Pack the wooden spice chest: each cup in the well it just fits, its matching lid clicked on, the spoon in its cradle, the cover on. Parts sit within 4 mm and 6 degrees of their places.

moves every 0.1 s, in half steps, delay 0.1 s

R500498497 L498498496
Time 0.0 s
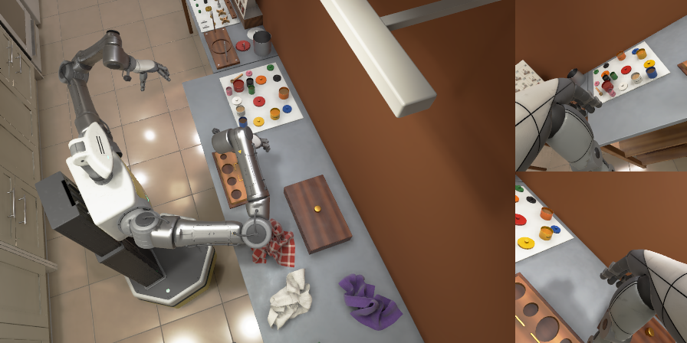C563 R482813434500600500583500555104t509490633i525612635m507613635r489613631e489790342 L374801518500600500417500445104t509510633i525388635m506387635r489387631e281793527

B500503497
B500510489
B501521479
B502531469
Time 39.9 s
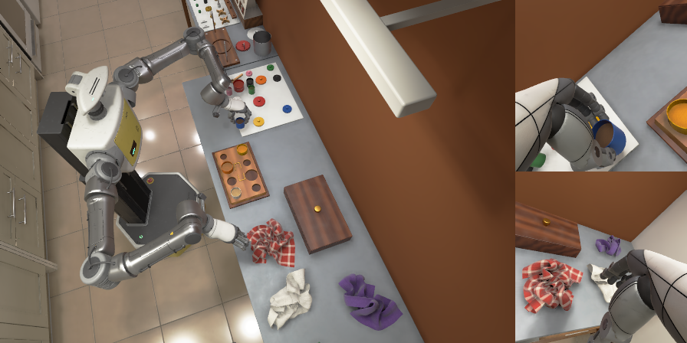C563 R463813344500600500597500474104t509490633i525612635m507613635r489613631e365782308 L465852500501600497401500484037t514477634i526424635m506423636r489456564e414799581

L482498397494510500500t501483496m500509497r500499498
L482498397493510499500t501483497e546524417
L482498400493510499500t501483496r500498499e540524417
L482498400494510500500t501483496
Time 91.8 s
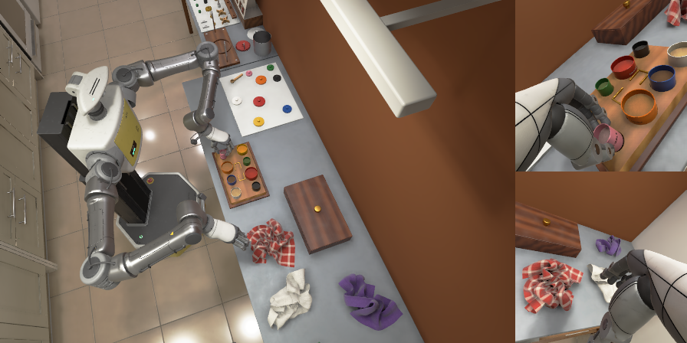C563 R463813344500600500597500474104t509490633i525612635m507613635r489613631e365781308 L445864465499600490400500505024t515471634i526432635m507431635r489454560e430799557

L497512492517500499500t501484496
L497510494514500499500t501484496
L497506497t501484496
L497502500t501484496
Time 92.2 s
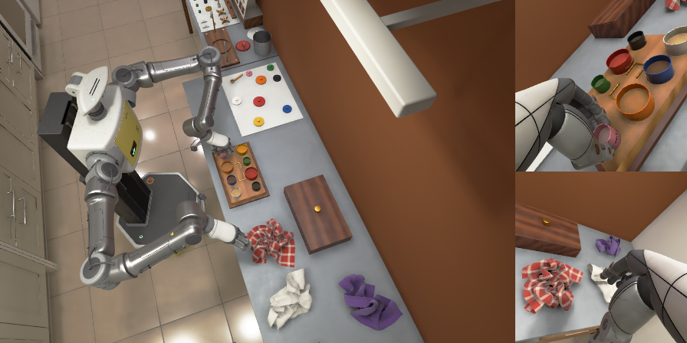C563 R463813344500600500597500474104t509490633i525612635m507613635r489613631e365781308 L445867464500600502400499505024t515471634i525432635m507431635r489454560e433798549

L497500503t501484496
Lt501484496
Lt501484496
Lt501484496i499507498
Lt500492498i500503499m500505498
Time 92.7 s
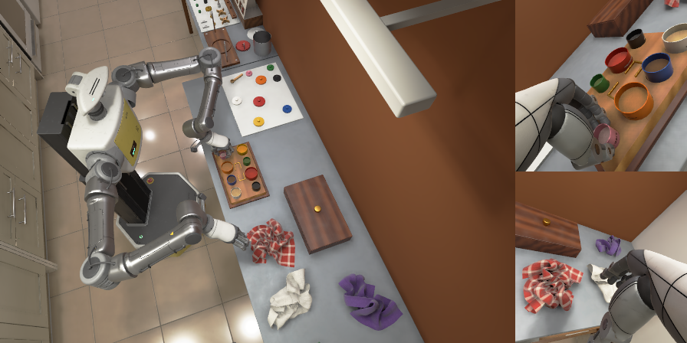C563 R463813344500600500597500474104t509490633i525612635m507613635r489613631e365781308 L445867464500600503400499505024t515471634i525432635m507431635r489454560e433799548

L499500501500498500500t500499500i499500500m500501500
Lt500501500i500499500m500499500
hold
Lt500501500i500499500m500499500
Li500498500m500499500
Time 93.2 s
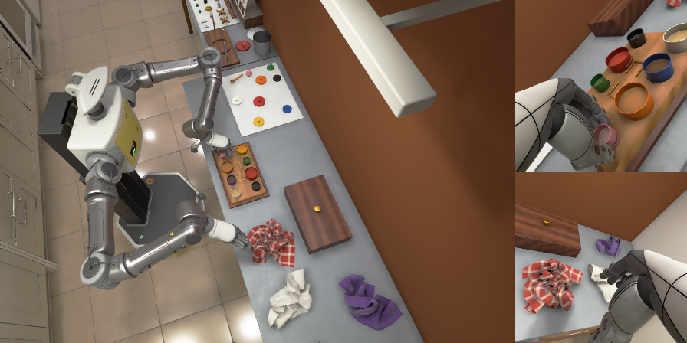C563 R463813344500600500597500474104t509490633i525612635m507613635r489613631e365781308 L445867464499600503400499504027t515474634i526430635m507430635r489454560e433799548

L497498503t499504500i500494500m500494500r500500501
Li500494500m500492500r500502505
Lt500502500m500495500r500501506
Lt500499500r500501506
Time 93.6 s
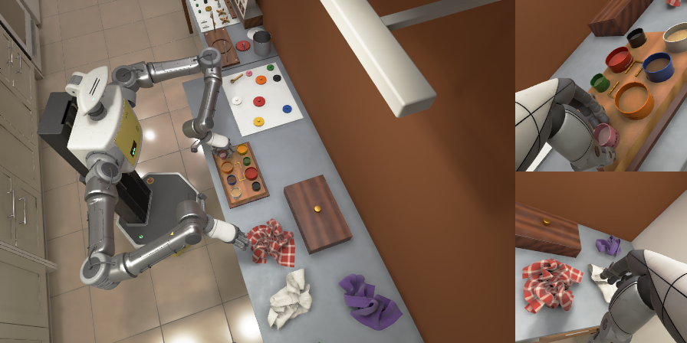C563 R463813344500600500597500474104t509490633i525612635m507613635r489613631e365781308 L445867464499600503400499504037t514477634i526425635m507423635r489455563e433799548

L499486501r500501506
L499466501499502499500
L505450515r500501504
L516442542500498500500
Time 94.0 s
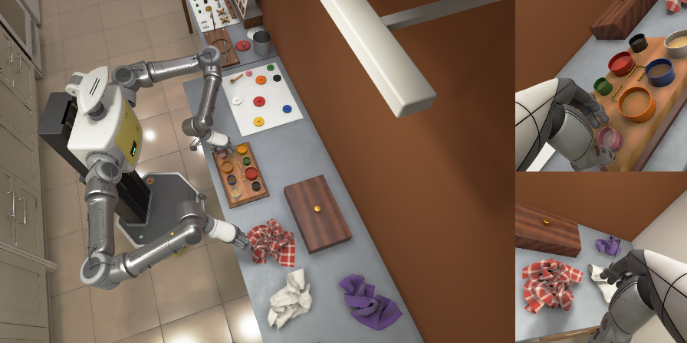C563 R463813344500600500597500474104t509490633i525612635m507613635r489613631e365781308 L445863464500600502400500505036t514476634i526424635m507423635r489456570e433797549

L530454565500494500500
L541478583500492500500
L544494591499492501500
L544498594499492501500
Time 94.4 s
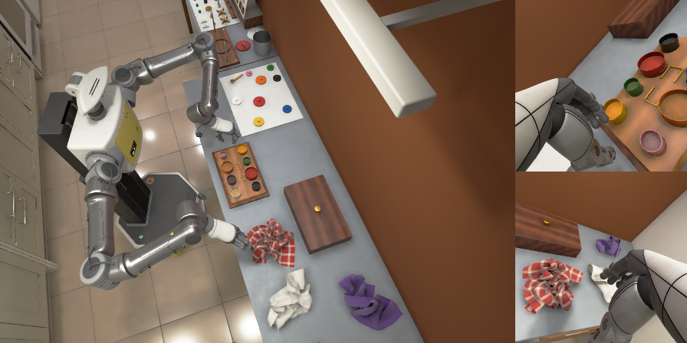C563 R463813344500600500597500474104t509490633i525612635m507613635r489613631e365781308 L452855479500600502400500501036t514475634i526424635m507423635r489456571e427789562

L543500593499492499500
L544498591499492499500
L543498593500492500500
L543498593500492500500
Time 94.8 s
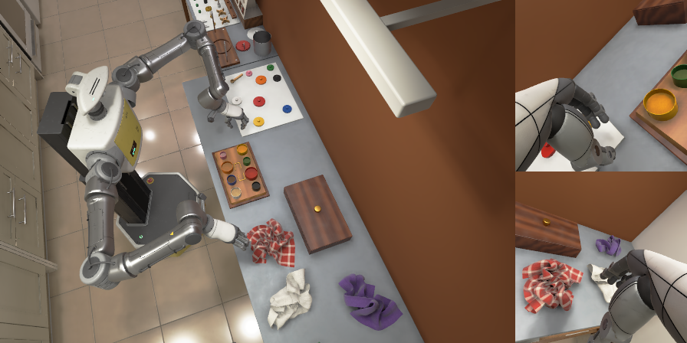C563 R463813344500600500597500474104t509490633i525612635m507613635r489613631e365781308 L462855499499600501400499495036t514475634i526424635m507423635r489456571e416787579

L544500594499492499500
L546500593499492499500
L544498591499492499500
L543498593499492499500
